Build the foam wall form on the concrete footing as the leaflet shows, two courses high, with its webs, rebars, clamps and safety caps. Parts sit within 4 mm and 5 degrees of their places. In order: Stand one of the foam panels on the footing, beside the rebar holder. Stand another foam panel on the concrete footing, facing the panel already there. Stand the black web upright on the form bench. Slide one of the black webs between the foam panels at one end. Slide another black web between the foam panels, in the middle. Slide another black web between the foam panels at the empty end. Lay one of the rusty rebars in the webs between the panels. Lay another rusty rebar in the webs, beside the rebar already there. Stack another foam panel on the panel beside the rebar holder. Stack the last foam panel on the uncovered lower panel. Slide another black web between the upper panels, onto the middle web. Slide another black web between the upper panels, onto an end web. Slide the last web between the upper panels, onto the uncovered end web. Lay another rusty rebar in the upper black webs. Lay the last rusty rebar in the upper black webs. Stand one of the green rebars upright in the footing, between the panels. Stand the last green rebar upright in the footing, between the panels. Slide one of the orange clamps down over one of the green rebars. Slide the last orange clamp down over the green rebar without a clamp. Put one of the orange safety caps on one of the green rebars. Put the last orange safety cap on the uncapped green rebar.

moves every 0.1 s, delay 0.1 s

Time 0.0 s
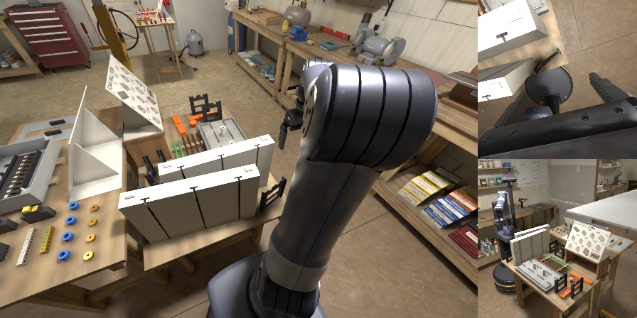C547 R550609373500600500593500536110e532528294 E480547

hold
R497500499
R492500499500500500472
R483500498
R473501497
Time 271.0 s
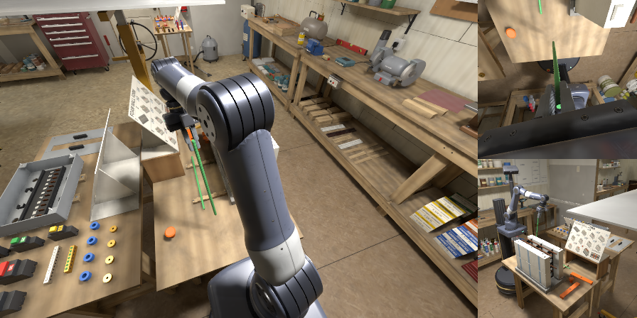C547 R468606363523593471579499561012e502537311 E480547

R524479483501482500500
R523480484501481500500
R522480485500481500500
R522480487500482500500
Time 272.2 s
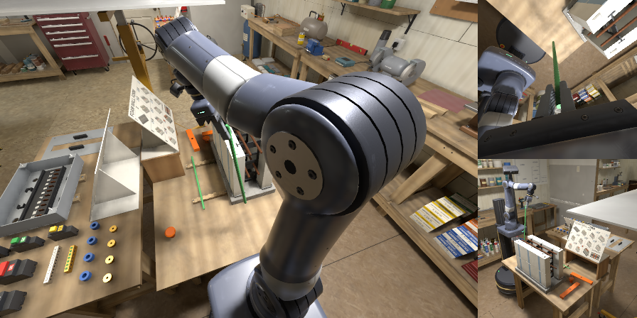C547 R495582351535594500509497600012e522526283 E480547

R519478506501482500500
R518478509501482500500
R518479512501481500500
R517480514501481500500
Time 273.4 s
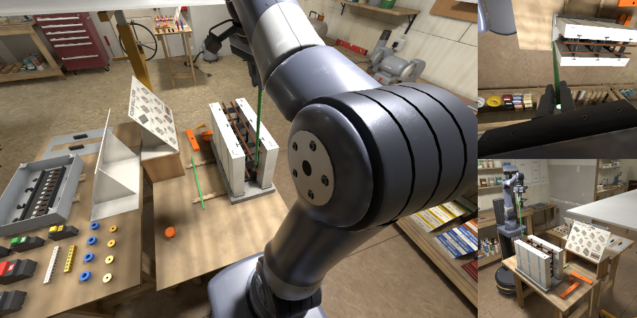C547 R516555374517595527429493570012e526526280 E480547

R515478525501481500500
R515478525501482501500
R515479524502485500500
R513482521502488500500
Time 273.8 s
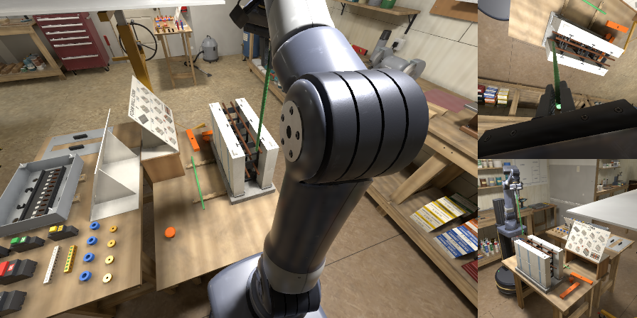C547 R522546385508595530413492549012e526527291 E480547

R509487514501491500500
R506491508501495500500
R503494503
R501497501501499500500
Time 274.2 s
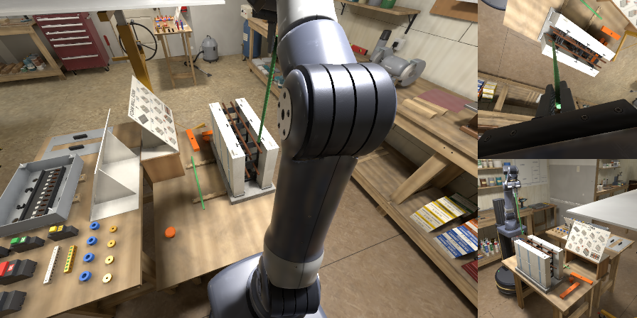C547 R525542389505595531409491541012e526529298 E480547

hold
R501499499501500500500
hold
hold
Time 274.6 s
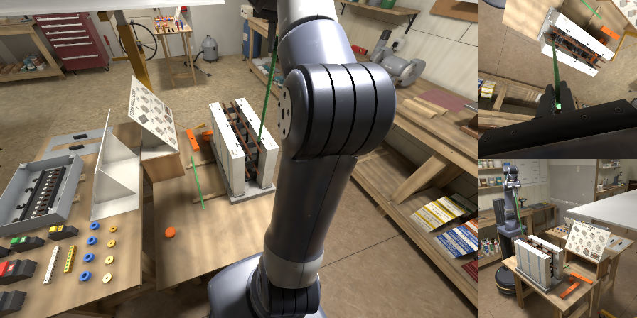C547 R525543390505595532409491540012e526529297 E480547

R500498499
hold
R499498499
R499498500
hold
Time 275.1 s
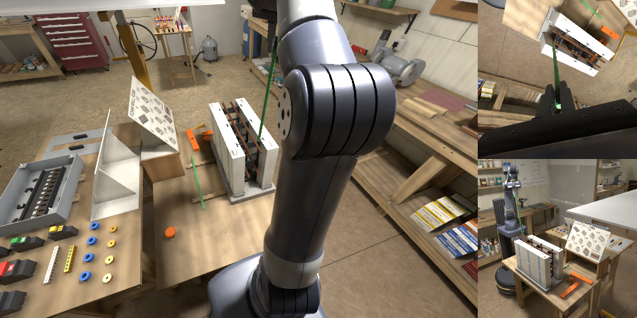C547 R524542390505595532409491540012e526529298 E480547

hold
hold
B500498502
B499492508
B497483516
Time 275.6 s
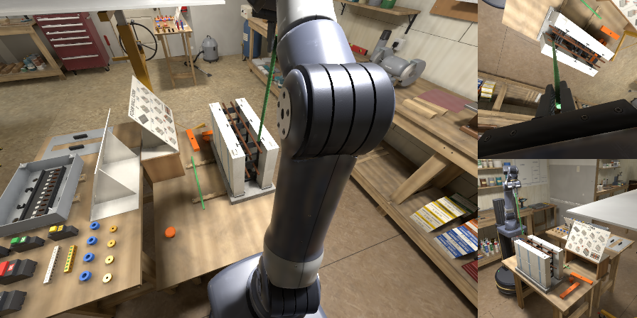C547 R524542390505595532409491540012e527529298 E480547

B496474525
B495466533
B495458540
B494451547
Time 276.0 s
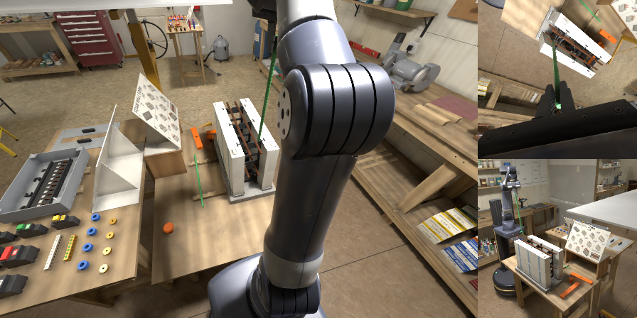C547 R524542390505595532409491540012e529529298 E480547

B494446553
B493441558
B493437562
B493434564
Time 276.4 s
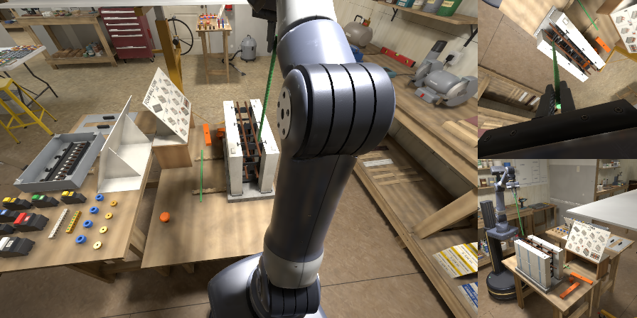C547 R524542390505595532409491540012e529529298 E480547

B493432566
B493431567
B493432566
B493436563
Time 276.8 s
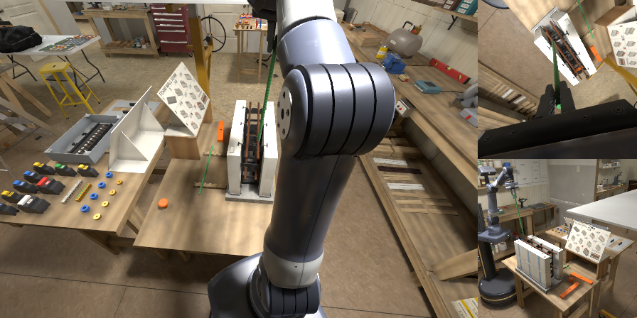C547 R524542390505595532409491540012e529529298 E480547

B493438561
B493441557
B494447552
B494454545
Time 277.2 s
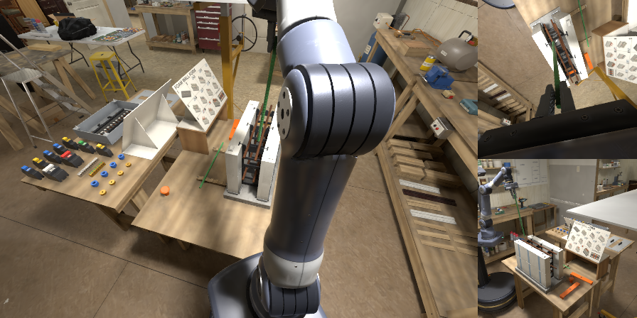C547 R524542390505595532409491540012e528529298 E480547

B495461537
B496469531
B497477523
B498486514
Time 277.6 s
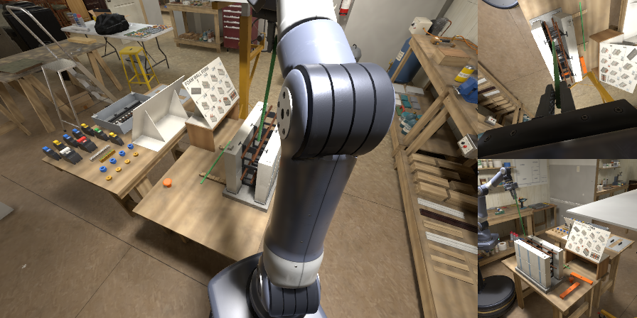C547 R524542390505595532409491540012e526529298 E480547

B499494506
hold
hold
R501498503
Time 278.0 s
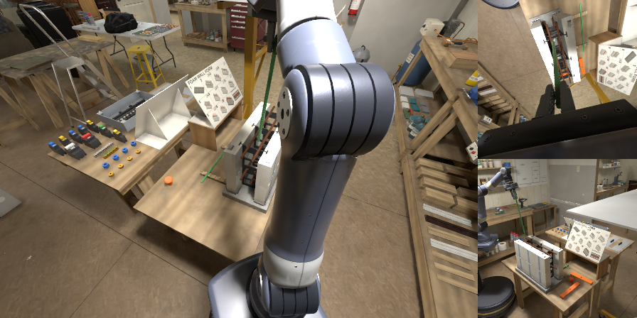C547 R524542390505595532409491540012e526529298 E480547

R503498509
R505499518
R506500525
R507502530
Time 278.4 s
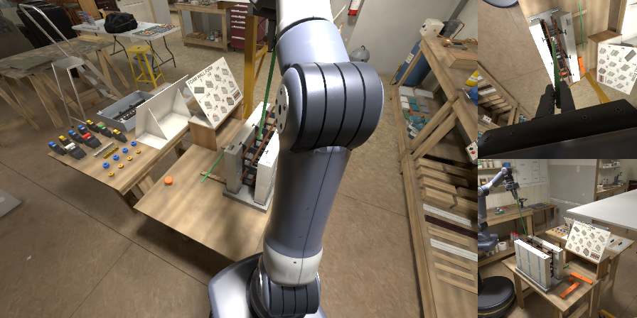C547 R525542394505595532409491540012e526531303 E480547

R507505530501501500500
R506510523
R504514514
R502512504501500501500
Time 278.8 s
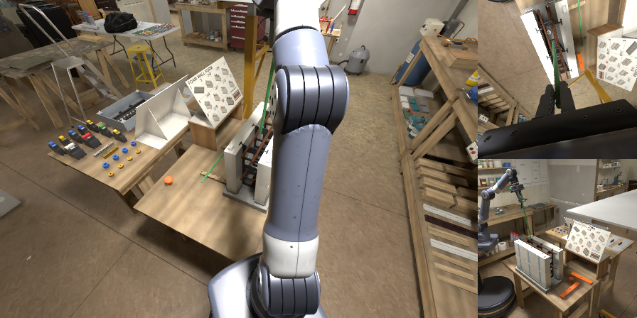C547 R528547407505595532409491541012e527537317 E480547

R500509500
R500504498
hold
hold
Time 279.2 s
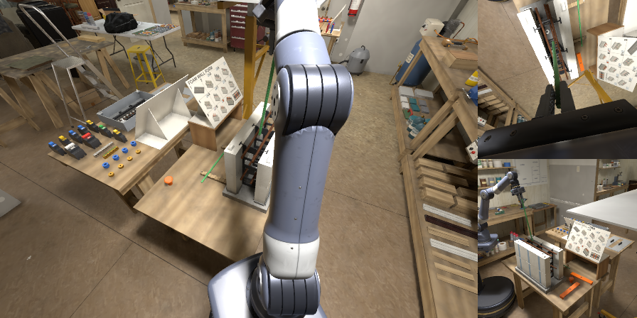C547 R528551408504595532409490541012e527535315 E480547

hold
R499500501500500499500
R498504504499500499500
R496515509497500499500
R496525513496500499500
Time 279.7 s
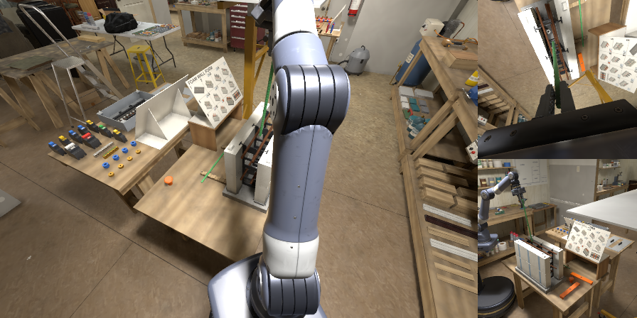C547 R527553410505595531409492541012e526537318 E480547

R494535518494500498500
R493540519494500498500
R494539517495500498500
R496534512496500499500
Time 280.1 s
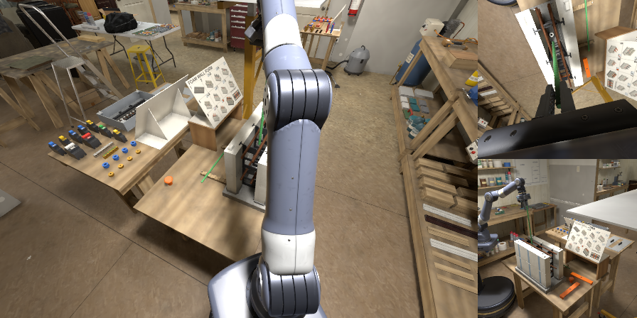C547 R524569418509597522409498542012e524542326 E480547

R498536505
R500542500
R501546497
R501548498
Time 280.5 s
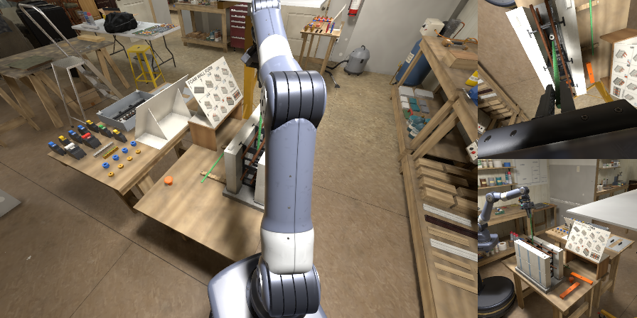C547 R523587421509597520409500542012e524541324 E480547

R500544498
R500535498
R500523498
R501513498
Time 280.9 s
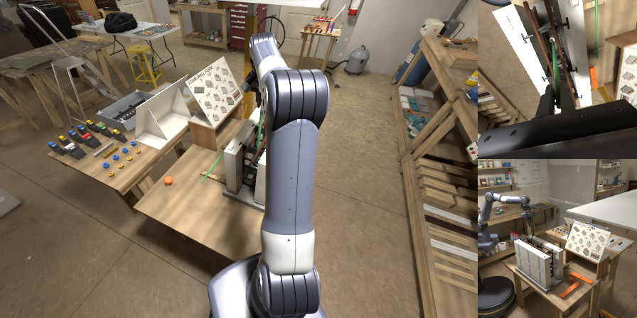C547 R523606420509598520409500542012e524541324 E480547

R501504498
hold
R500498499
hold
hold
